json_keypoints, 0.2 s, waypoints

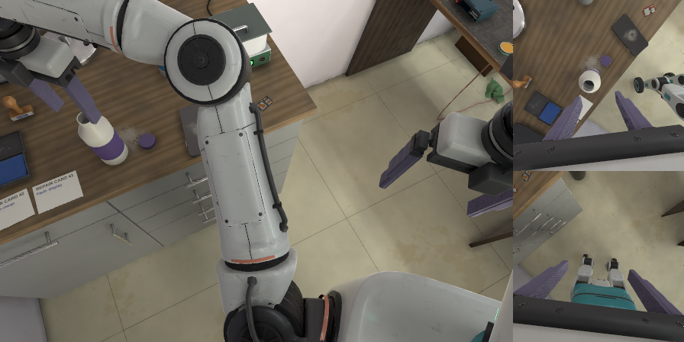R 301 52 291, 0 0 -100, 0 -100 0, 128. L 273 687 236, -1 -1 -100, 0 -100 1, 70. Camera 50 269 765, 38 10 -92, 32 -95 3
{"right": {"points": [300.4, 52.0, 411.2, 300.7, 126.5, 291.5, 300.5, -21.5, 290.9]}, "left": {"points": [273.5, 688.3, 356.2, 272.6, 641.9, 236.7, 272.6, 732.3, 235.8]}}

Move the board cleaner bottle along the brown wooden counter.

{"right": {"points": [300.5, 51.9, 411.2, 300.7, 126.2, 291.4, 300.5, -21.8, 291.1]}, "left": {"points": [287.3, 706.0, 344.3, 287.3, 660.9, 224.2, 287.4, 751.2, 224.3]}}
